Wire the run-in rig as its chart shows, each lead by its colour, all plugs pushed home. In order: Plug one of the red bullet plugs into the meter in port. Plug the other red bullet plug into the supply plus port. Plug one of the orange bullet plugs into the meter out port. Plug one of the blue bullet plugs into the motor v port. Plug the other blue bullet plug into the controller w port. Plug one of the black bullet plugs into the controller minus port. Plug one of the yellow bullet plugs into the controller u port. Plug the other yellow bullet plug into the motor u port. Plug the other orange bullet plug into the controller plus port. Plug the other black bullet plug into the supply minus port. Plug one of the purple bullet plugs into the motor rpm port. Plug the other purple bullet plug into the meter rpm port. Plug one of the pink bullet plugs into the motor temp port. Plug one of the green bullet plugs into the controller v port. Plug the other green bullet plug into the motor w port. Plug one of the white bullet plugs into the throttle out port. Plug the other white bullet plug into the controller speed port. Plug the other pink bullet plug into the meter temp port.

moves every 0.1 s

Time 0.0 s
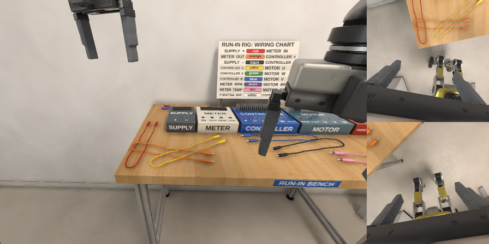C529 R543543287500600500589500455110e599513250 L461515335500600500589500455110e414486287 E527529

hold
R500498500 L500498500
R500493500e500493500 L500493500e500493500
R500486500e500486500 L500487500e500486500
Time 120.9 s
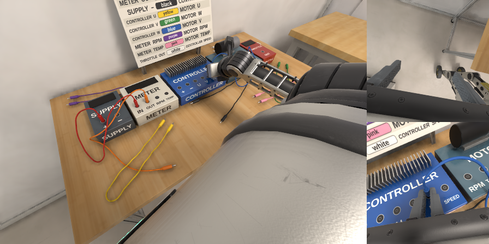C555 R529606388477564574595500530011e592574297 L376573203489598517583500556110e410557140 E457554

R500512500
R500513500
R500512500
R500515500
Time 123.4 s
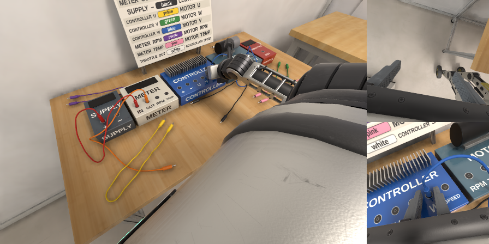C555 R529607388476562575595500530025e592575295 L376573203489598517583500556110e410557139 E457554

R502493495
R504485488
R504475481497499499500
R503467477493499497475
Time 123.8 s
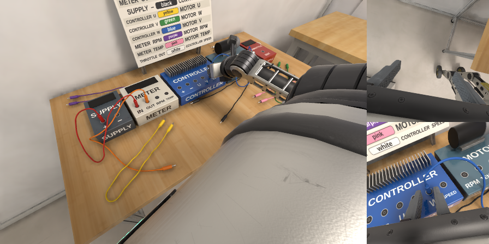C555 R530603384476563574595500530025e595573293 L376573203489598517583500556110e410557139 E457554

R498468480488497496500
R493474485484496494500
R491485487482496493500
R490496487482496493500
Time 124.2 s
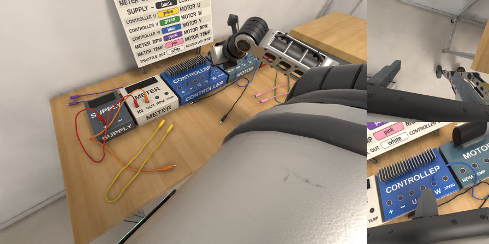C555 R528590376479579557593499535000e597562302 L376573203489598517583500556110e410557139 E457554

R490509487482495493500
R490517487482495493500e494467527
R491523486482495492500
R491525486483495492500
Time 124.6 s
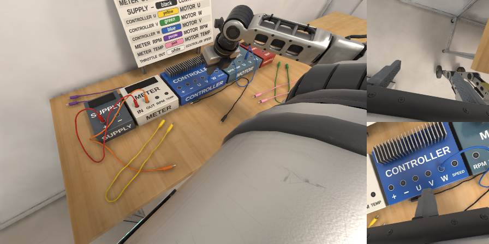C555 R524595371484592536591500541000e593547314 L376573203489598517583500556110e410557139 E457554

R494524488485496493500e479431532
R497524490487497493500e469428530
R497528491487497493500
R495534492486497494500
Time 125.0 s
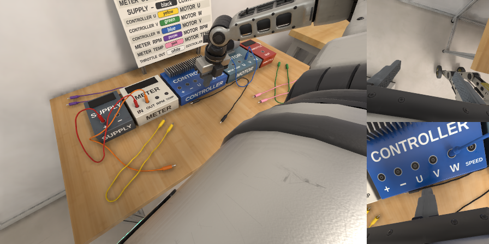C555 R522608365495599512588499547000e581520328 L376573203489598517583500556110e410557140 E457554

R495534494489497495500
R497529496493498497500
R499522497497499499500
R500517499e487502506
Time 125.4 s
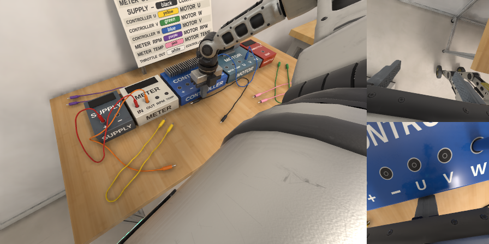C555 R521621363500600500587500549000e567519335 L376573203489598517583500556110e410557139 E457554

R500512500e490500504
R500506500500500500500e495500502
R502503497
R506503492
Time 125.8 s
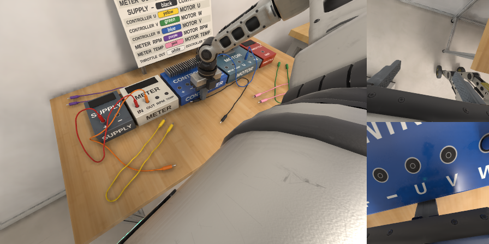C555 R520623364500600501587500549000e565518336 L376573203489598517583500556110e410557140 E457554

R510503486
R513503481
R513503481
R512503483
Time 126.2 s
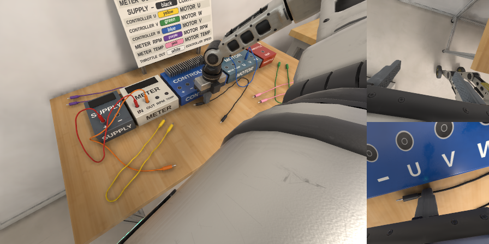C555 R524623358499600501587500550000e571518333 L376573203489598517583500556110e410557140 E457554

R509503487
R506503492
R503499496
R503490497
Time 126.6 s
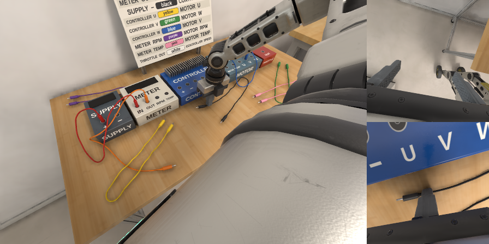C555 R526623355500600501587500550000e574519331 L376573203489598517583500556110e410557139 E457554

R501478499499500500524
R500467499
R500466500e515493488
R500473500e508492492
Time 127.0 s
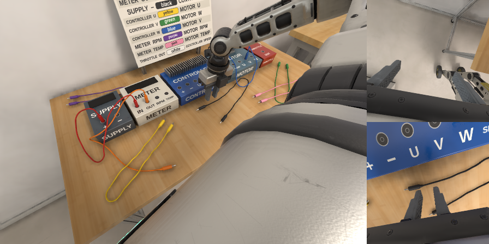C555 R526611354499600500587501549024e581517327 L376573203489598517583500556110e410557139 E457554

R500482500500500499500e505495495
hold
hold
hold
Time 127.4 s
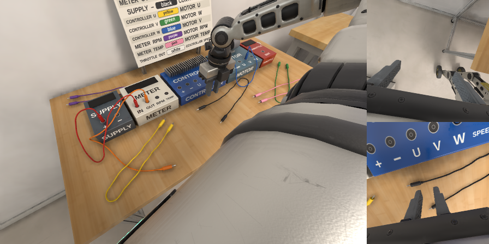C555 R526606354500600500587500549024e582516325 L376573203489598517583500556110e410557139 E457554

hold
R500499500499503499500
R501499500498506499500
R502498500496510498500
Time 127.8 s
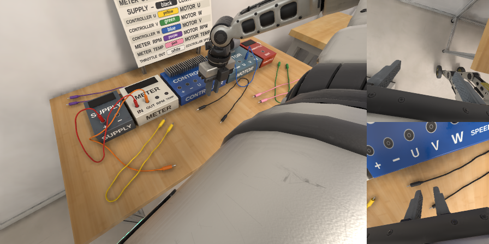C555 R527606354501600499589500546024e582516326 L376573203489598517583500556110e410557139 E457554

R502498499494514498500
R501498499493516498500
R501498499493517498500
R501498499492517498500
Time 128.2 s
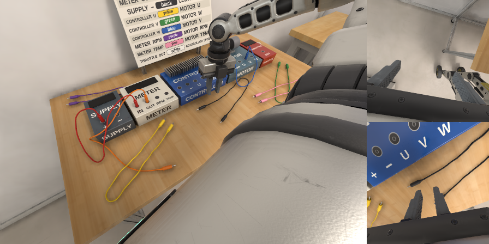C555 R527605354503599489597500524024e579515327 L376573203489598517583500556110e410557139 E457554

R501498499492517498500
R501498500492517499500
R501498499493516500500
R501498499493516500500
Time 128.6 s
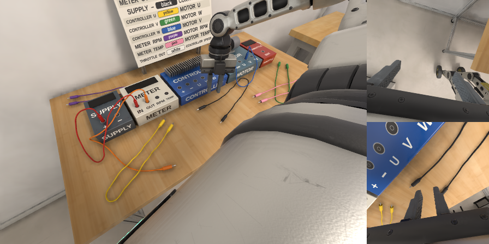C555 R528604353500597477600500500024e578515328 L376573203489598517583500556110e410557139 E457554

R500497499492517500500
R500497500492517501500
R500498500493517502500
R500498500493517502500
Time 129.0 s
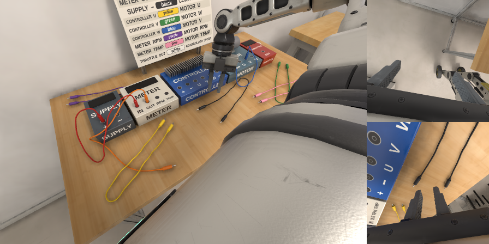C555 R528603353491594467597500475024e579517328 L376573203489598517583500556110e410557139 E457554

R499498500493516503500
R499498500493516503500
R499499500493517503500
R499501500493516504500
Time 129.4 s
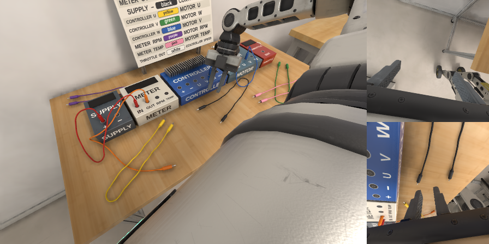C555 R527602353480590462589500454024e582521326 L376573203489598517583500556110e410557139 E457554

R499503500494516504500
R499506501494516504500
R498509501495515504500
R498512501495515505500
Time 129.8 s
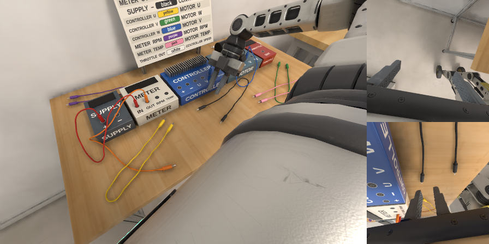C555 R527604353465585460576500434024e587527324 L376573203489598517583500556110e410557139 E457554

R498514502496514505500
R499516502496514505500
R498516501496513505500
R499515501497510504500
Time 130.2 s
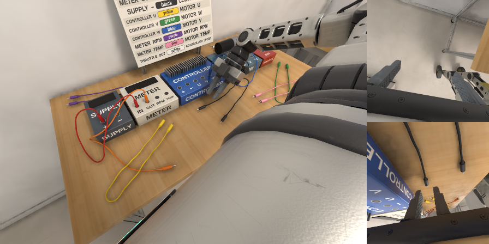C555 R526611354449578464558500419024e590534321 L376573203489598517583500556110e410557139 E457554

R499511502498507502500
R499506501499504501500e498497502
hold
hold
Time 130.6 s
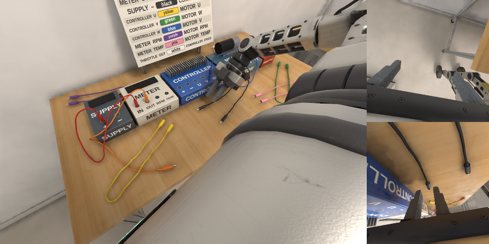C555 R526614354445577466552500415024e589533322 L376573203489598517583500556110e410557139 E457554

hold
R494503496
R489507491500501500500
R485509489
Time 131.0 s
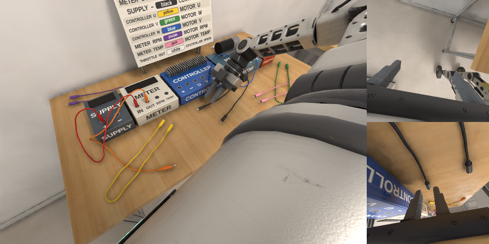C555 R523615352445577467552500415024e588531323 L376573203489598517583500556110e410557139 E457554

R484510490500501500500
R488512493
R494513496
R498510499
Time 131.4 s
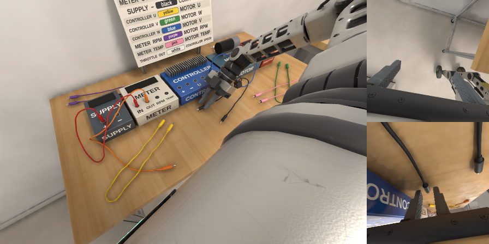C555 R519620349445577467551500414024e582528328 L376573203489598517583500556110e410557139 E457554

R499506500
R500503500
hold
hold
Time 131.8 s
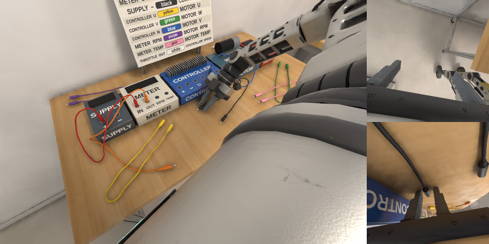C555 R518622349445577467551500414024e581528328 L376573203489598517583500556110e410557139 E457554

R500500500500500500476
hold
hold
hold
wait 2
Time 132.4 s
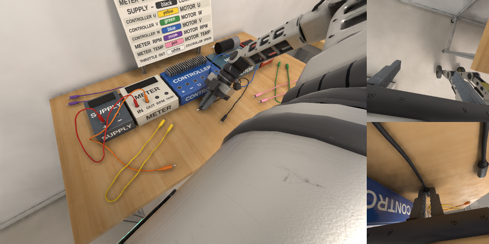C555 R518622349445577467551500414011e581528328 L376573203489598517583500556110e410557139 E457554

R501489500501499499500
R501478500501497498500
R500469500502494496500e522511482
R500467500504491493500e524523480
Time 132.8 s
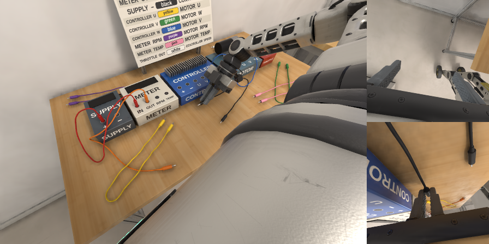C555 R518612349450580466557500418011e587530324 L376573203489598517583500556110e410557139 E457554

R501473502507489491500e511513490
R502483503508488490500e496490504
R501489503509486490500e487477511
R500491503510485490500e485477512
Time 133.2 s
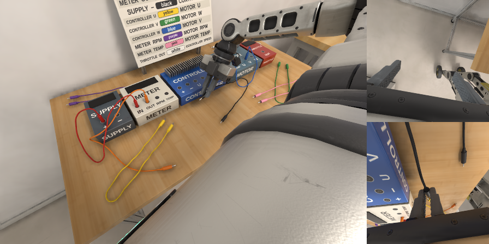C555 R519605350469590469571500430011e587529323 L376573203489598517583500556110e410557139 E457554

R500491503510486490500
R500491503510486491500
R499491504511486492500
R499490505512486493500
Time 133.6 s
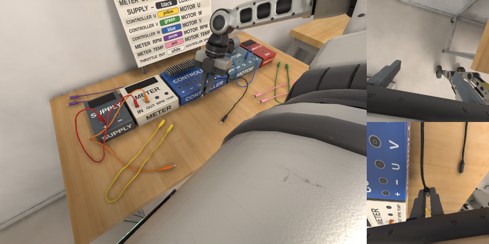C555 R519602352485596478583500444011e582521327 L376573203489598516583500556110e410557139 E457554

R499490505512486493500
R499490505512486494500
R498491505512486494500
R498491506513486495500
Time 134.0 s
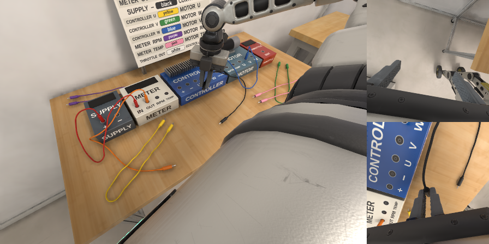C555 R518598354498600494593500463011e579515327 L376573203489598517583500556110e410557139 E457554

R497491506513486496500
R497491506513487497500
R496491506513487497500
R495491507514486498500
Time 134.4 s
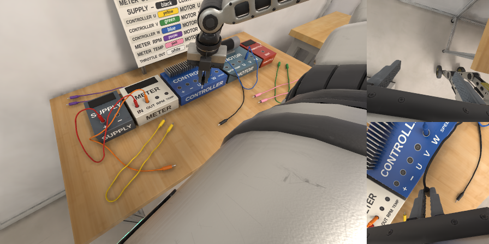C555 R517594357502599514598500482011e578511327 L376573203489598517583500556110e410557139 E457554

R495492507514486498500
R495492506514486499500
R494491506514486500500
R494492506513486501500
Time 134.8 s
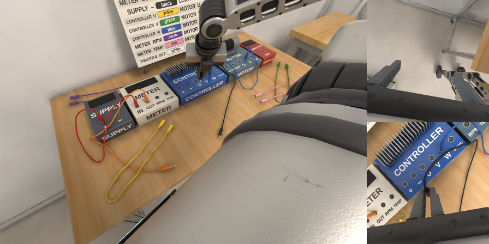C555 R515590359499594534600500503011e580510325 L376573203489598517583500556110e410557139 E457554

R494492506513486501500
R493492506514486502500
R493492506514486503500
R492492506513486504500
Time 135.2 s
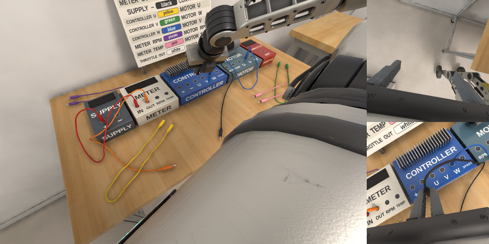C555 R511586362485584553596500527011e585515322 L376573203489598517583500556110e410557139 E457554

R490492510513486504500
R488493514513486504500
R486500518512487505500
R485510520511488506500
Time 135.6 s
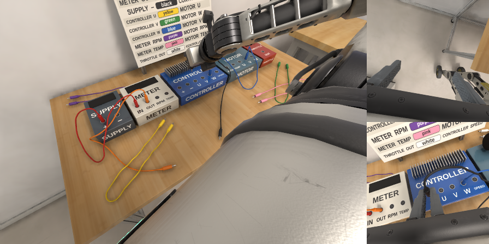C555 R506585369468571562589500545011e588516320 L376573203489598517583500556110e410557140 E457554

R489525514508491505500
R495536506506494503500
R498536501504496502500
R499528500502497502500
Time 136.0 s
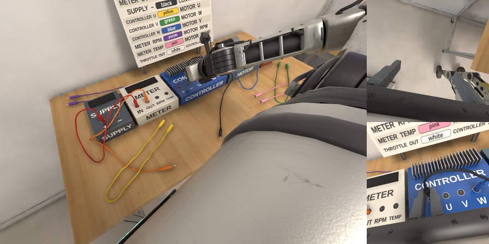C555 R504597371460565565585500553011e590531321 L376573203489598517583500556110e410557139 E457554

R500516499
hold
hold
hold
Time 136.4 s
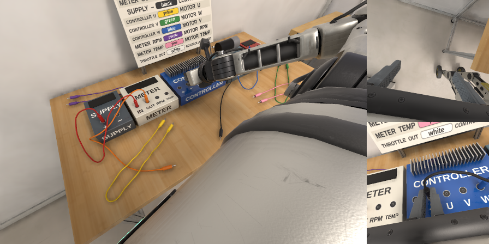C555 R504601371459564564584500554011e590535321 L376573203489598517583500556110e410557139 E457554

hold
R500502501
R500503502
R500505502
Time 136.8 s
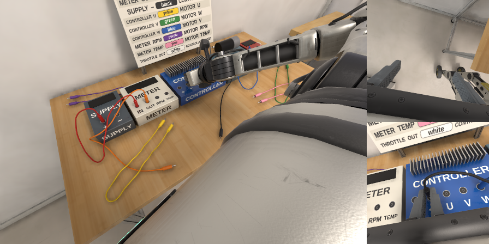C555 R504602372459564564584500554011e590536321 L376573203489598517583500556110e410557139 E457554

R500505501
R501506500
R501506500
R500506500
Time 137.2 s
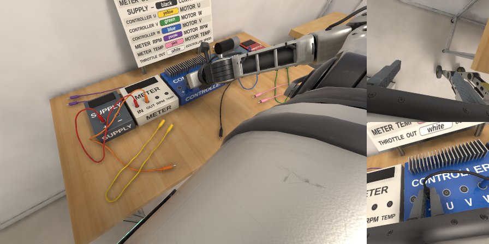C555 R504604372458564564584500554011e590538321 L376573203489598517583500556110e410557140 E457554

R500507500
R500507500
R501507500
R501509500
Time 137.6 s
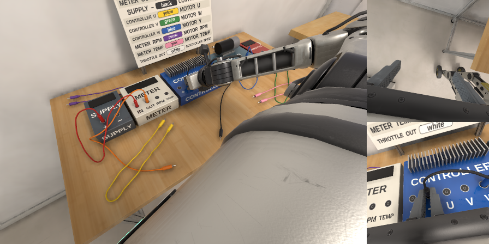C555 R504606372458564565584500554011e590540321 L376573203489598517583500556110e410557140 E457554

R501510500
R501511500
R501511500
R501513500
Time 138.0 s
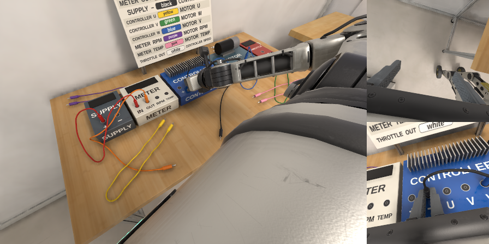C555 R503607372458563566584500554011e590542321 L376573203489598517583500556110e410557140 E457554

R501515500
R500502501499500500500
R500501501498500499500
hold
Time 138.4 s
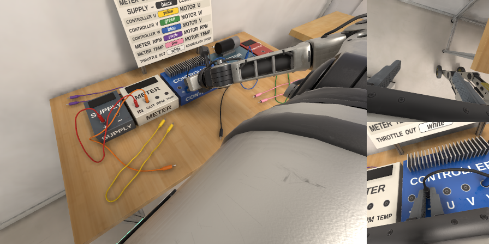C555 R504607372458563565584500554011e590541320 L376573203489598517583500556110e410557139 E457554

hold
hold
hold
R500500500
hold
hold
hold
R500500500500500500514
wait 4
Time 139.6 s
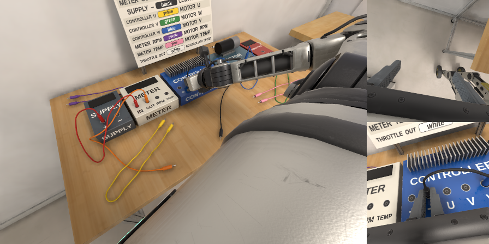C555 R503607372458563565584500554011e590542320 L376573203489598517583500556110e410557139 E457554

hold
hold
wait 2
R500500500499500499500
Re498498502
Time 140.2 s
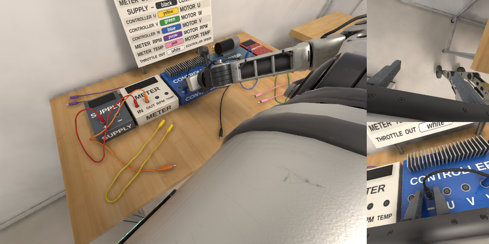C555 R503607372458564565584500554025e590542320 L376573203489598517583500556110e410557139 E457554

R500501500e498495503
Re498494503
hold
hold
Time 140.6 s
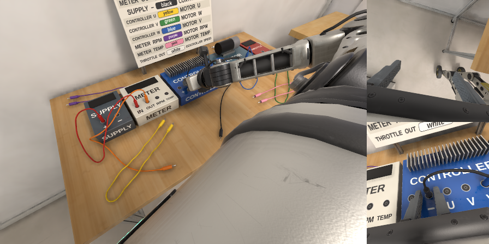C555 R503607372459564565584500554025e589540321 L376573203489598517583500556110e410557139 E457554

Re499496502
hold
hold
Re499497502
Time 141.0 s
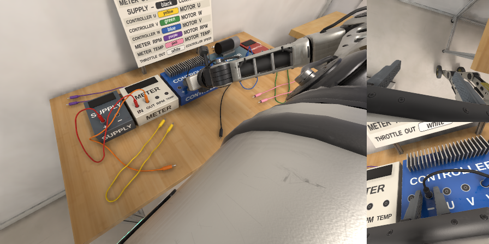C555 R504607372459564565584500554025e589539321 L376573203489598517583500556110e410557139 E457554

hold
hold
R501500499
R503493495
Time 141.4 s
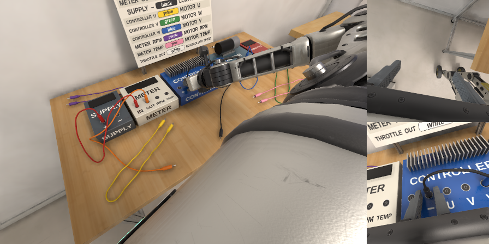C555 R504607372459564565584500554025e588538322 L376573203489598517583500556110e410557139 E457554

R507485489
R508477482498497499500e511475490 Le500501500
R506473477495493497500e513473486
R499478480493489495500
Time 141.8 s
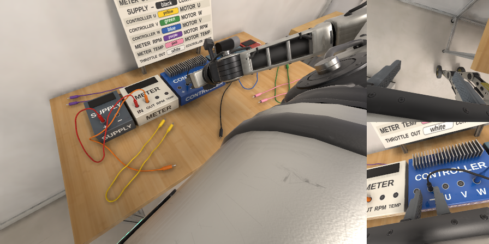C555 R506600366458566562582500557025e593529318 L376573203489598517583500556110e410557139 E457554

R493488483492486493500
R489492486491485493500
R489492486491485492500
R490491486492484491500
